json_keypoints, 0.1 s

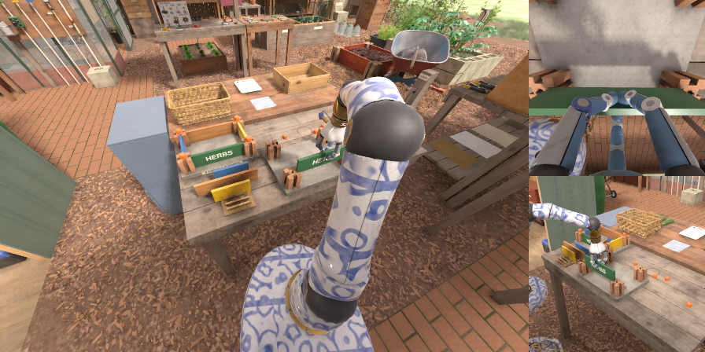R 532 -140 150, 9 2 -100, -18 -98 -3, 5, tips 0 -5 145, 5 4 145, -17 10 146. Base. Camera 17 146 642, 64 -4 -77, -7 -100 0
{"arm": {"points": [521.5, -142.5, 269.6, 534.6, -128.2, 150.6, 530.1, -152.5, 149.7], "thumb": [0.0, -5.0, 145.2], "index": [5.0, 3.7, 145.1], "middle": [-17.1, 10.1, 146.4]}, "base": [0.0, 0.0, 0.000]}

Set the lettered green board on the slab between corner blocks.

{"arm": {"points": [521.3, -143.0, 264.9, 535.7, -122.1, 146.0, 528.7, -159.8, 144.7], "thumb": [0.0, 15.0, 131.7], "index": [-20.5, -11.3, 123.4], "middle": [11.0, -6.4, 126.7]}}
